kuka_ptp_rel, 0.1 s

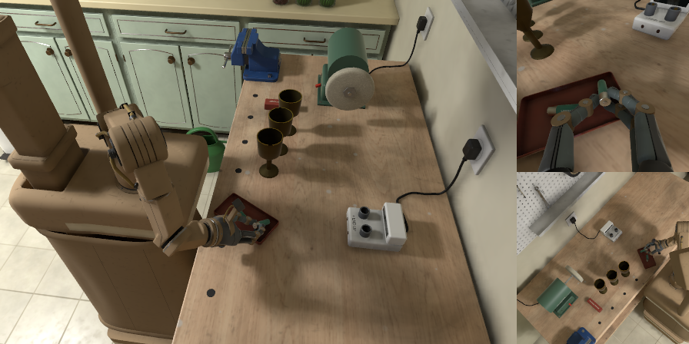R joints 53 53 123 64 68 -103, 349 -66 27, 62 56 -54, 67 -75 -1, 5, tips 0 -10 122, 10 12 123, -10 7 122. Torso joints 484. Camera 417 -539 740, -9 67 -74, 99 13 0

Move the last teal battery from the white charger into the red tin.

GRIP(0.0)
SET_index({index_x 0.0, index_y 1.0, index_z 1.0})
